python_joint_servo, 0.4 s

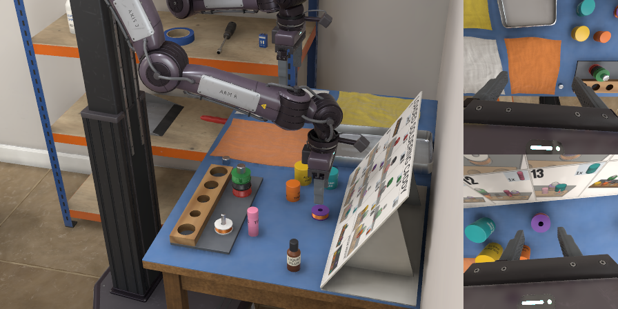R joints 17 1 -13 60 -20 -76 26, 512 -138 852, 0 0 -100, 8 -100 0, 56. L joints -12 0 -17 118 -13 -107 29, 360 108 1023, 0 0 -100, 0 -100 0, 110. Torso joints 945. Base. Camera 809 -1360 1755, -33 78 -54, 93 37 -4
right.servo_j([0.301, 0.016, -0.221, 1.052, -0.342, -1.326, 0.457])
right.gripper.move(0.056)
left.servo_j([-0.212, -0.007, -0.294, 2.066, -0.231, -1.871, 0.508])
left.gripper.move(0.110)
torso.move(0.945)
base.move(0.000, 0.000, 0.000)

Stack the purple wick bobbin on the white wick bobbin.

right.servo_j([0.320, 0.019, -0.240, 0.984, -0.324, -1.274, 0.451])
